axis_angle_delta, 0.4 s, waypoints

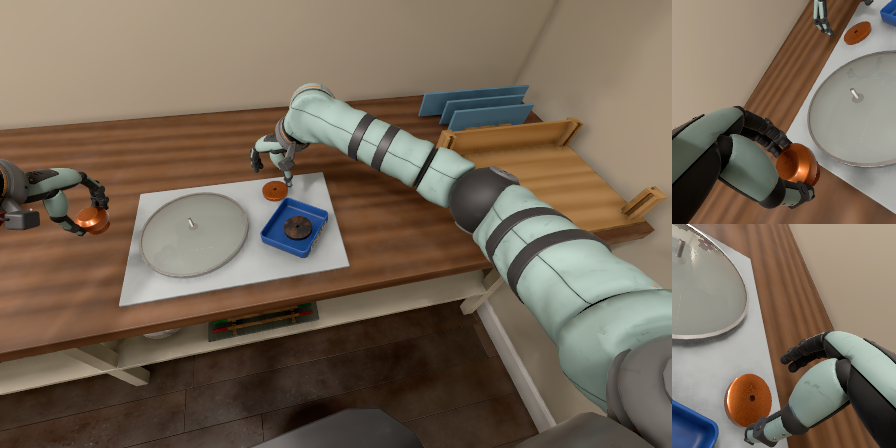R 640 -79 58, 0 0 -100, 78 63 0, 70, tips 12 -2 105, 18 80 106, 3 81 105. L 562 221 119, 0 0 -100, -89 46 0, 38, tips 13 -13 105, 18 -63 105, 4 -63 105. Base. Camera 146 -26 523, 56 -23 -79, -32 -94 5

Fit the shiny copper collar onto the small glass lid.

right position: -0.3 0.3 -2.8; rotation: -0.02 0.02 1.00 3.6; gripper: 6.8; thumb: 0.0 0.1 0.0; index: 0.0 -0.1 0.0; middle: 0.0 0.0 0.0
left position: -0.1 0.0 -0.1; gripper: 2.2; thumb: 0.2 -2.1 -0.4; index: -0.1 1.4 -0.3; middle: 0.1 0.7 -0.2
base: 0.0 0.0 0.0
